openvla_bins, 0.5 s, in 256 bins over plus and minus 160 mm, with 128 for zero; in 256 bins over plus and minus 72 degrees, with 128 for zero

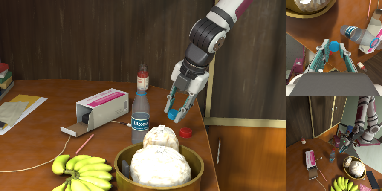R 88 42 1207, -28 76 58, -78 -53 33, 29. Camera 632, 2 -92 -39

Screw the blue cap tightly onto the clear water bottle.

92 73 98 161 79 74 43
